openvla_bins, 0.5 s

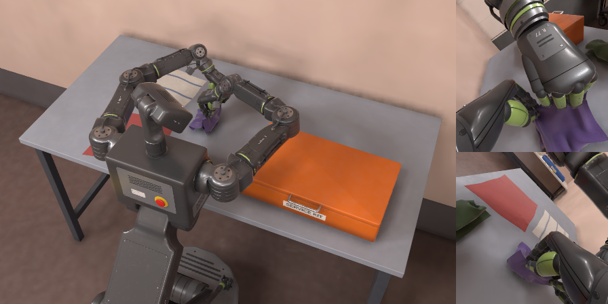R -80 -150 2110, 4 63 77, -91 -29 28, 0, tips 14 40 125, 19 52 126, 4 50 126, -13 48 122, -28 49 109. L -38 -208 2162, -2 77 64, -91 -28 31, 0, tips 16 -38 125, 23 -51 126, 5 -52 124, -13 -47 122, -28 -49 109. Base. Camera 1562, -2 -67 -74

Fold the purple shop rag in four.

159 159 142 128 128 128 0 128 128 128 128 128 128 128 128 128 128 128 128 128 128 128 159 160 143 128 128 128 0 128 128 128 128 128 128 128 128 128 128 128 128 128 128 128 128 128 128
